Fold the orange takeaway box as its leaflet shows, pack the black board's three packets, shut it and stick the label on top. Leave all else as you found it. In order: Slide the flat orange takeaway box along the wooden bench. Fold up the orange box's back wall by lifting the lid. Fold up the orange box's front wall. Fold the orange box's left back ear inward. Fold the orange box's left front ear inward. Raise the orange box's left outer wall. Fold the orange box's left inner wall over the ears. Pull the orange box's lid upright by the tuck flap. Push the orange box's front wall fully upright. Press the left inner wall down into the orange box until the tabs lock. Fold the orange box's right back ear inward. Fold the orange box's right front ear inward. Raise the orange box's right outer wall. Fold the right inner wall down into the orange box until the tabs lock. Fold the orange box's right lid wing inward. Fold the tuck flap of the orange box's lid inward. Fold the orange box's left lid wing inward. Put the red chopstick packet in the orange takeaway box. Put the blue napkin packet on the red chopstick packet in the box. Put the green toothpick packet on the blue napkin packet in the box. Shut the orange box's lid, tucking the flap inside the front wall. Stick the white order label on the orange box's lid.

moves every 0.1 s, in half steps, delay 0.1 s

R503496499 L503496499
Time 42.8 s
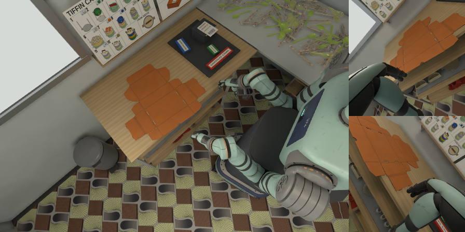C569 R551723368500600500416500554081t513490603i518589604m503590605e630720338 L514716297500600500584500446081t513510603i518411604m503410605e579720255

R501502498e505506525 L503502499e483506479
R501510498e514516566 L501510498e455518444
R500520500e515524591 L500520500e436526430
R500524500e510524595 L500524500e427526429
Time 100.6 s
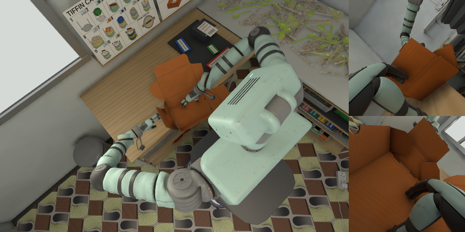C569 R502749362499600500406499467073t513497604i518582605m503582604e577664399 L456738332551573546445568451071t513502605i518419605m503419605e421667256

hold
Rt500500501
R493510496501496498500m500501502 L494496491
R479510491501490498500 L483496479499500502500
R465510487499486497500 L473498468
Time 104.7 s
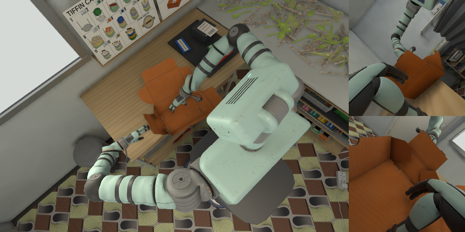C569 R485745355500600499411500455072t513497605i518582605m503582605e554654394 L438738316551575542442566452071t513502605i517419605m503419605e420664247

R555516500500532500500 L498498518501508498500
R539518502500524500500 L499498523503510499500
R514514500 L496498524503510499500
R501512498 L493500522501510498500
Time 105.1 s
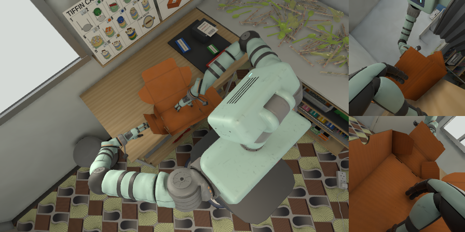C569 R493748355500600500404500471073t513497605i518582605m503582605e568667397 L438738320554574540440567457071t513502605i517419605m503419605e421666253

R501512498m500501500 L494500517501510498500
R503512499 L498498511
hold
Rm501503501 L502498501
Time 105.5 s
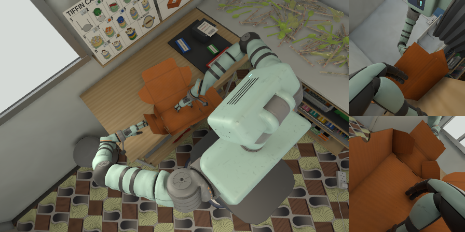C569 R493749355499600500404499471072t513496605i518582605m503580604e569669397 L437738323557573537439568461071t513502605i517419605m503419605e422670259

Rm501504502
L503498502
L517494511498500503500
Rt499500500m500505502 L531490518497500505500
L536490521497500505500
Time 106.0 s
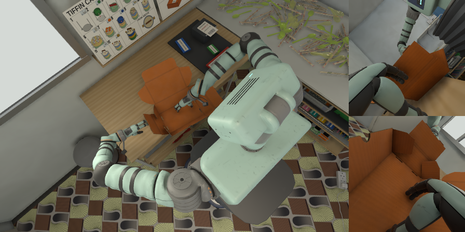C569 R493749355499600500404499472072t513496605i518582605m504580605e569669397 L437739324557573537438568460071t513502605i517419605m503419605e422669259

Rm500506501 L536490521496500507500
L536488521495500508500
Rm500507501 L535486523493500510500
Rt499500500 L536486526i501500500
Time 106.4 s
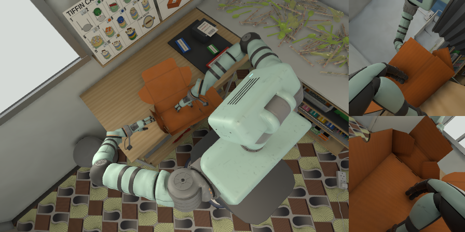C569 R493749355498600500404498472072t513496605i518582605m503580605e569669397 L446737329553578534435563458071t513502605i517419605m503419605e421665260

L536488526
Rm500508501 L533492526501500498500
L529496526504500493500e507510526
L522508524508500488500i500498500e511530527
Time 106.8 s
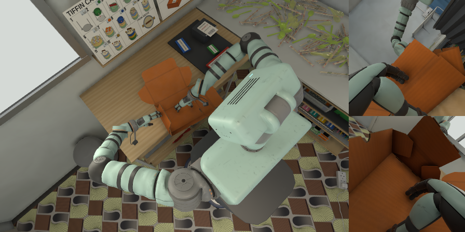C569 R493749355498600500404499472072t513497605i518582605m503580605e569669397 L454735334551580533433561457070t513502605i518421606m503419605e422663263

Rm500509501 L515518524509500487500i500497500
L509514515505500492500
hold
Rt499500499 Li499501500
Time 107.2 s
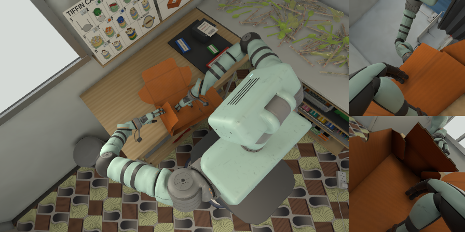C569 R493749355498600500404498472072t513497605i518582605m503581605e569669397 L457737339558573537438568461071t513502605i518418606m504419605e424669267

Rm500510500
hold
L497502498m499501500
L492502497
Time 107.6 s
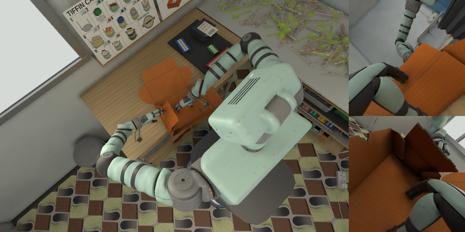C569 R493749355498600500404498472072t513497604i518582605m503581605e570669397 L457737339557573537438568461071t513502605i517419606m504419605e424669267

Rm500510500 L491502496
L493502496
R501506498t499499501
R501502498 L498500499i501502500
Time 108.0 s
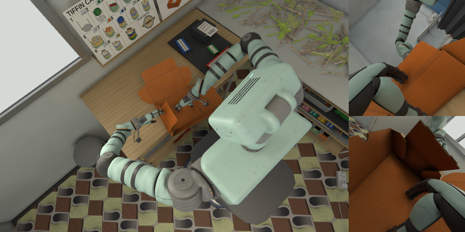C569 R493749355498600500404498472072t513497604i518582605m504581605e570669397 L456738339557573537438568461071t513502605i517418605m503419605e424670267

R501496498t500500501m500508500 Lm501501501
R503490499m500504500
R503474499m500498500 Li500502500
R504464498m500493500 L504498498m500501500
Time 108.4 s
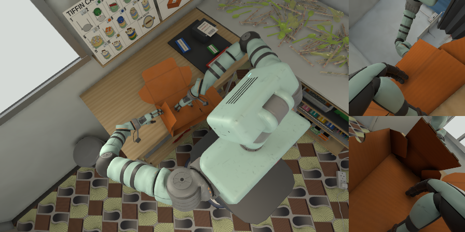C569 R493748355500600500404500471078t512496605i518582605m504591605e569668397 L455738338557573537438568461071t513502605i518419605m503419605e424669267

R504474498m500492500
hold
Lm500499500
hold
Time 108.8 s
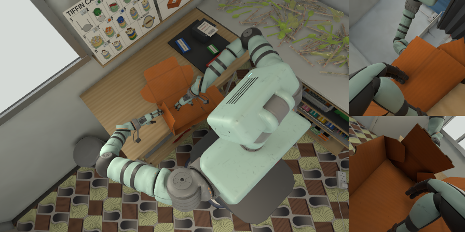C569 R493743355500600500404500471074t512496605i518582605m504583605e569664398 L455738338557573537438568461070t513502605i518420605m504420606e424669266

Li500499500
hold
hold
R502512501 L494496494
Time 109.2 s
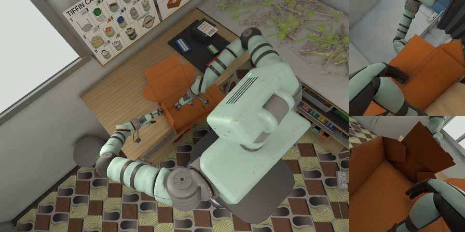C569 R493743355500600500404500471073t512496605i518582605m504583605e569664398 L455738338557573537438568461070t513502605i518420605m504419606e424669266

R501530506 L483496489
R501530506 L477496485
R501522503 L477496485
R501510498 L477496485
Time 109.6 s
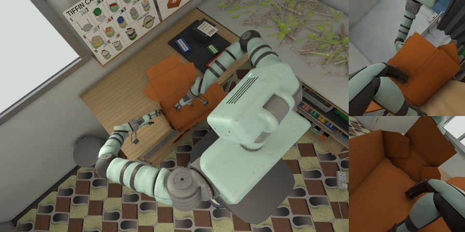C569 R493748356501600500404500471073t512496605i518582605m504583605e569667397 L453738337557573537438568460070t513502605i518420605m504419606e424669265

R504508498500500500500 L477496485
R495508504t501500499 L478496486
R482508510 L478496486499500502500
R466508516 L478496486498498503500
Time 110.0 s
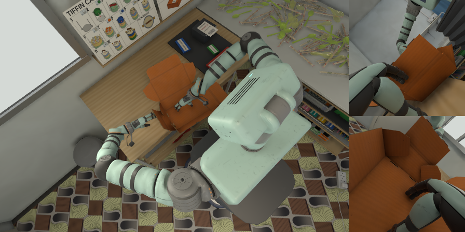C569 R492749356499600500404499471074t513495605i518582605m504581604e569668397 L447737333557573537438568461070t513502605i518419605m504419606e423669264

R454508523t500502500 L478496486497498505500
R454508523t500503501m498505502 L478496486
R465506518t500503501m497506502 L479496489498500503500
Rt500504501m497507502 L487498491
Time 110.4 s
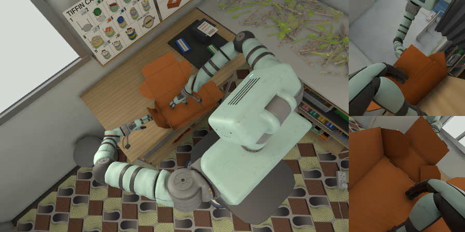C569 R485749360499600500404499471073t513495604i518582605m505578604e561665395 L442737330555575536437566459070t513502605i518419605m504419606e422668262

R504508501m497508502
R510502499m497509501
R508496498
R503474499t500499500m498506500
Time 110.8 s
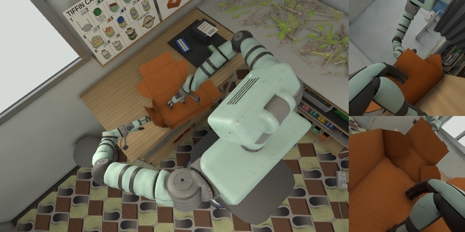C569 R482749361498600500404498471071t513498605i518582605m503581606e560664395 L439737329554576536436565458070t513502605i518419605m504419606e422667261

R501446498e492450505
R502452497m501497500e493454503
R505480496t500499500m502495499
R504494498
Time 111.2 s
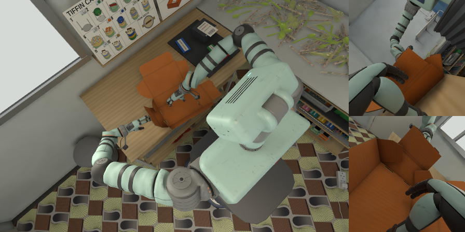C569 R482742362499600500404499471075t513497605i518582605m501587606e560657396 L439737329554576536436565458070t513502605i518419605m504419606e422667261

R503498499
Lt500502499i500498500m500498499
R525516514500498500500 Lt500507499i500494500m500493500
R556540532500494500500 Li500494500m500493500
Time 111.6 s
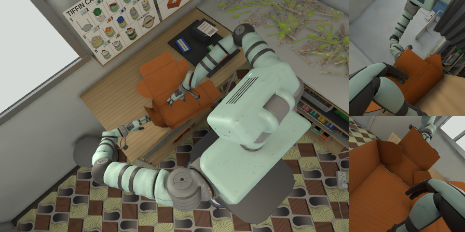C569 R482741361500600500404500471073t513496605i518582605m503582605e560656396 L439737329554576536436565458071t513502605i518419605m504419606e422667261

R552540529 L503496499i500496499m500495500
R525524514500498500500 L503496499499498502500
R506516502 L519498493498482503500
R501514496 L540498483496460507500
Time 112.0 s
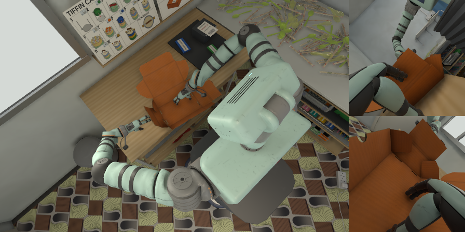C569 R491748367500600500405500468073t513496605i518582605m503582605e566659398 L439737329554576536436564458081t513509604i518414605m503412606e422667260

R502512497 L552492479491450503500e488470420
R504512498 L555490481485450497500
Rt501502500m501502502 L555490486482452491500i500496499
L554488487482456488500i500495498
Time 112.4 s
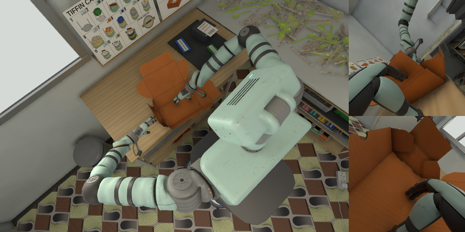C569 R491749366499600500405499468074t512495604i518582605m503581604e566660398 L448737326539580545450560437081t513509604i518416606m503412605e420661244

Rm501503502 L543492490485464490500i500494498
L529494493491472492500
Rt501503501m501503502 L520496494495474492500
L523498498498476492500i501497499
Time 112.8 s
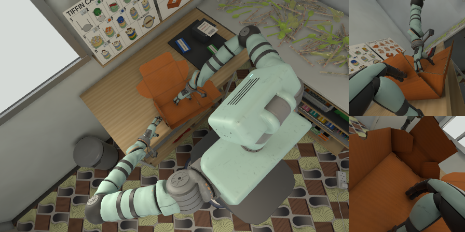C569 R491749367499600500405499468074t512495604i518582605m503581604e566660398 L458735323531583546479553418081t513509604i517412605m503412605e422667229

Rm501504502 L528496501498480492500
Rt501504501 L523494498500478493500i501499500
L514496493500474493500i501500500
Rm500505502 L512498493497470493500i501501500e626608458
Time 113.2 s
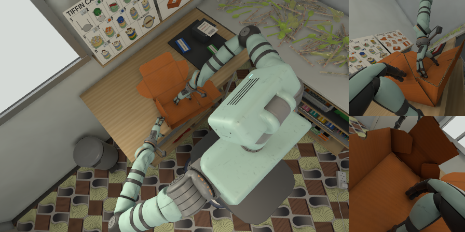C569 R491749367498600500405498468073t513495604i518582605m504581605e566660398 L463735323529583548494552415081t513509604i517410604m503412605e438691212

L516498498497470493500e627594478
L522498503499460490500i501501501
L528498504502448489500i501501501
Rt501504500 L526498508503442492500
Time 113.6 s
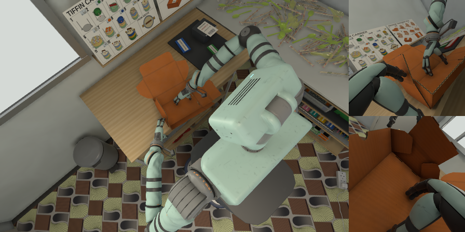C569 R491749367498600500405498468073t513496605i518582605m503581605e566660398 L467734321521582553521549416081t513509604i518411604m503412605e468713206

Rm501506501 L525498514504442493500i500502501e710540556
L525498516504442493500e686508562
Rt501504501 L521496519504446493500i500502501e658488565
L505492525503468495500e577496555
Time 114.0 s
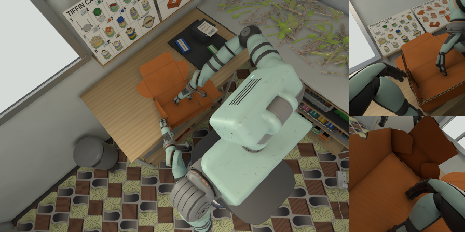C569 R491749367498600500405498468073t512497604i518582605m503582606e566660398 L471735322503580560554549431081t513509604i518412605m503412605e513722215

L490492534499490494500e495514540
L481494536e462522533
Rt501502501 L480494535498500496500e455520528
L481494533e451518528
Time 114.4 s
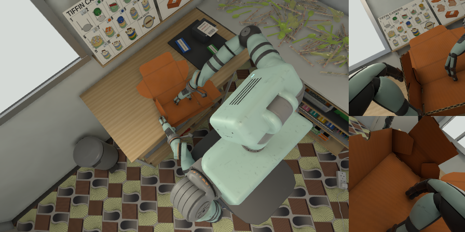C569 R491749367498600500405498468072t513497605i518582605m504582606e566660398 L471734328494580559569546444081t513510604i518413605m503412605e519723224

L481494528498500499500i500499500e453514524
Rt501503500 L488496518498500499500e471508515
Rm500506500 Lt500498501
hold
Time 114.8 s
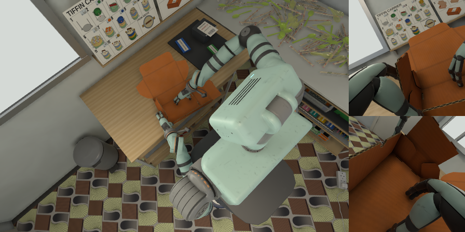C569 R491749367498600500405498468072t513497605i518582605m504582606e566660398 L467733334496581558569544443081t513511603i518413605m503412605e510726229

Lt500497501
L501498503t500497501
L506496509497504505500t500497501e482504502
Rt501502501 L513494516490510512500t501497501e463506505
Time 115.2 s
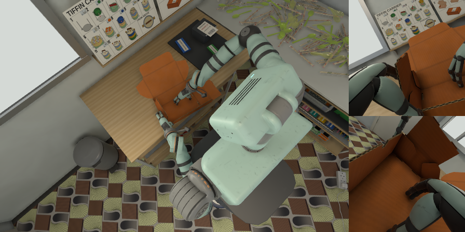C569 R491749367498600500405499468073t513497604i518582605m503582605e566660398 L467733334496582558569544443081t512510603i517413605m503412605e510726229

L516496520484510518500i501499500e460508514
L517500521478510519500t502496502e461508523
L517508521469508518500t503495502i503499500e458508535
L516514520467506514500t503496501i502501500e457504541
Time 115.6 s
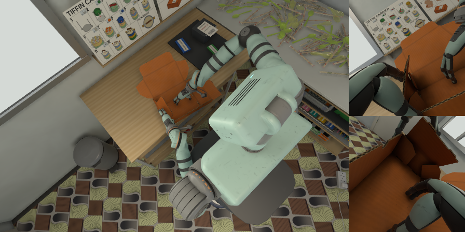C569 R491749367499600500405499468073t512496605i518582605m503581605e566660398 L470733337489587548560544434081t511511603i516411604m503412605e502728232

L509510515480504509500t502493502i502505502m500502500e471502529
Rt502502500 L502504508491502503500t501492502i501506502e490502512
Rm501507501 Li501507502m500503500
L502504504498500499500
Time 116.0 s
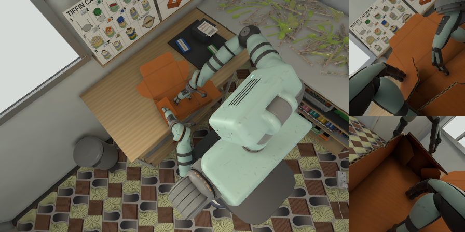C569 R491749367499600500405499468073t512497605i518582605m503582605e566660398 L472735339483592535555538426081t511510603i516411604m503412605e497729237

Lt501494502i502504502m500501501
L501502503t502496501i502503501
Lt502498501i502502501m501500500
L499504502t502494502i502504502m501502500
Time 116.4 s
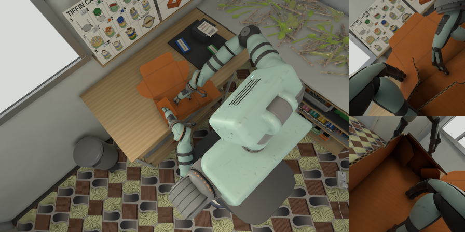C569 R491749367498600500405499468073t513497604i518582605m503582605e566660398 L472734339483592535555538426081t511510603i516411604m503412606e497729237

L498504499t502490502i502507502m501503500e483500496
R502510497 Lt502487503i501509503m500504501e481500497
R502504497 Lt501490502
R501500498 Lm500505500
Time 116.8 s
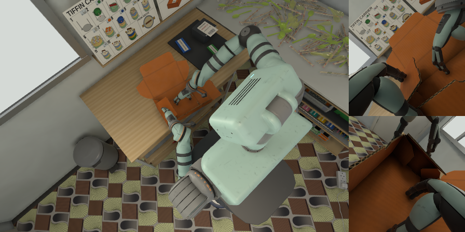C569 R491749367499600500405499468072t513498605i518582605m503583605e566660398 L472735339483592535555538426081t512507604i516413605m503413605e495729237

R501494498 Lt500494502i501506502m500504500
R501482498t500499500 Lt500495501i502504501m500503500
R501466498t499498500m500498500 Lt500496501m500502500
R498440499500514500500m500495500 Lt500497501i501503501
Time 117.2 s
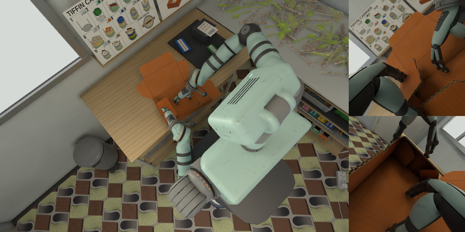C569 R491747367500600500405500468074t514498605i518582605m504588606e566658398 L472735339483592535555538426081t512508604i516413605m503414605e495729237

R496412502500532500500m499495499
R492400512500540500500m499496499 Lt500497501i501502501m500501500
R486400517500542500500e511448502 Lt500497501
R477404528500542500500e498444499 Lt500498501
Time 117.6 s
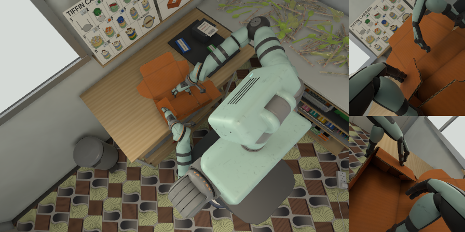C569 R490730368500600500401500488074t513496605i518582605m503583605e572652400 L472735339483592535555538426081t512509604i516413605m503414605e495729237

R468410539500540500500 Li501503501
R464414544500540500500
R462416547501540498500
R458424554500538500500
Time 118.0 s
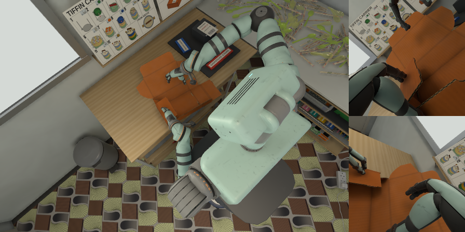C569 R484710377500600500402500520073t513496605i518582605m503582605e571639399 L472735339483592535555538426081t513508604i516412605m503414605e495729237

R451436561500538500500
R445454569503536499500
R441472576502532501500
R437484578502530501500
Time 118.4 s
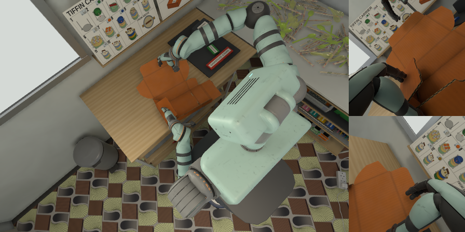C569 R472695393500600500413500550073t513496605i518582605m503582605e564632396 L472735339483592535555538426081t513508604i516412605m503414605e495729237

R440490578502528501500e437512480
R459494552502518501500e456506483
hold
hold
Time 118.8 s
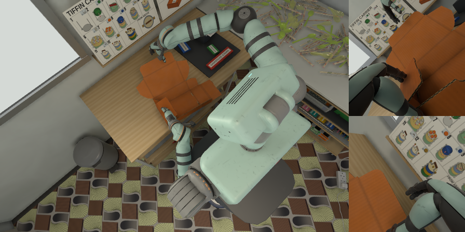C569 R461693406500600499423501564073t513496605i518582605m503582605e553633393 L471735339483592535555538426081t513508604i517413605m503414605e495729237

R503498499
R500500500 L503502499
R503518499
R506538499
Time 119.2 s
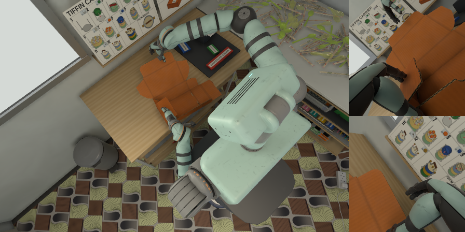C569 R461694406500600500423500564073t513496605i518582605m503582605e552633392 L472735339483592535555538426081t513508604i517412605m503414605e495729237

R508546495
R508544488
R515524477
R523500465
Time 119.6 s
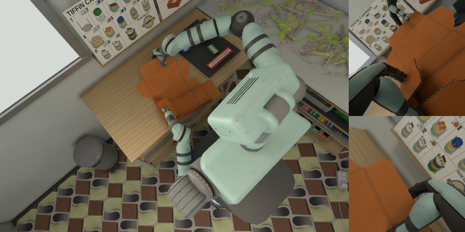C569 R463704405500600500423500564073t513496605i518582605m503582605e552638393 L472735339483592535555538426081t513508604i517412605m503414605e495729237

R526484460
R525474459
R527472455 Li501502501
R530472450
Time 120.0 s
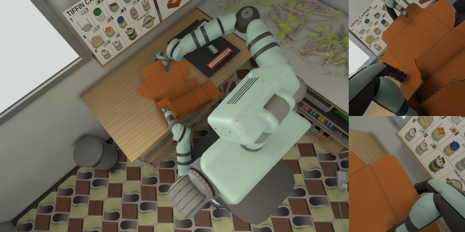C569 R468700396499600500423499564073t513496605i518582605m503582605e556635394 L472735339483592534555538426081t513508604i517413605m503414605e495729237

R532472447
R532474447e510466495
R532478447e506466494
R533478445e504478493
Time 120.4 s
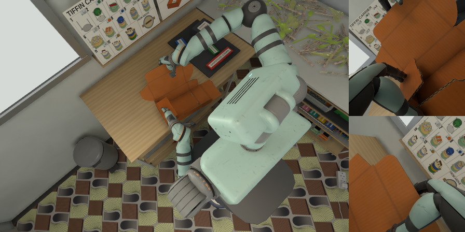C569 R475695384499600500423499564073t513496605i518582605m503582605e560628394 L472735339483592534555538426081t513508604i517412605m503414605e495729237

R533482445e504478493
R533488445e502480494
R533492443
R533492443
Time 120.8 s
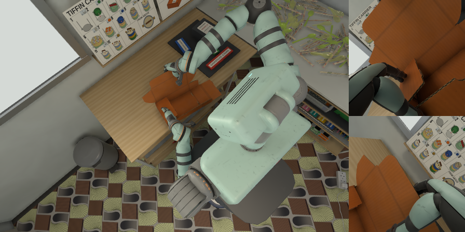C569 R482692372499600500423499564073t513496605i518582605m503582605e561623393 L472735339483592534555538426081t513508604i517412605m503414605e495729237

R535500442
R533502445
R522502462
hold
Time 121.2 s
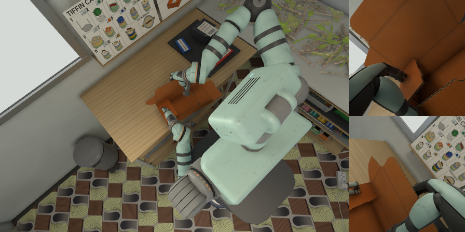C569 R489692360499600500423499564074t513496605i517583605m503582605e560619391 L472735339483592534555538426081t512508604i518412605m503414605e494728236

Ri501498501
hold
hold
Ri501497500
L502500501
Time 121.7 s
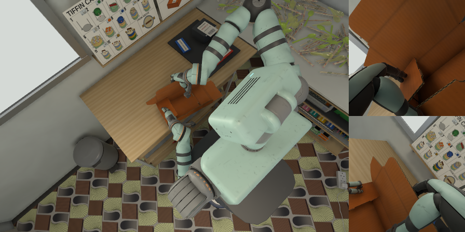C569 R489692360500600500423500564074t513496605i518583605m503582605e559619390 L472735339483592534555538426081t512508604i518412605m503414605e494728236

L504502505496502499500e490504512
L507506507488504500500e484504521
L508508510487502498500e488502526
L510508511486500500500e491500528
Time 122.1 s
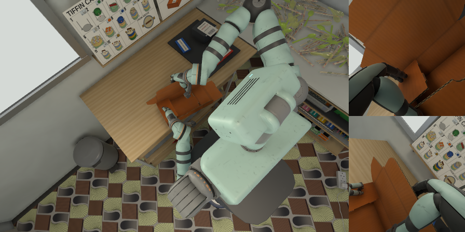C569 R489692360500600500423500564073t513496605i518582605m503582605e559619391 L472736340483594531554535424081t512508604i518413605m503414605e493729239

R501498498i500499501 L512510508482498502500e491500532
L510510507482496502500e492500531
Le495500518
hold
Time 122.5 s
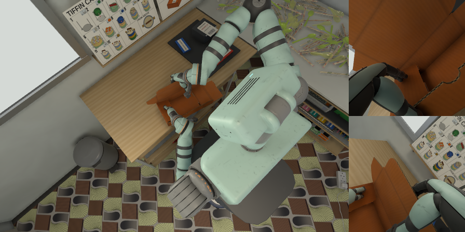C569 R489692360500600500423500564073t513496605i518582606m503582605e559619390 L474737341481596519555527421081t511508604i518415605m503412604e491729245

L500502500498500499500
Ri500498500
R493490510t500504500i500501500m500495501
R479472539t500509500m500489501
R478454548500502500500t500511500m500488500
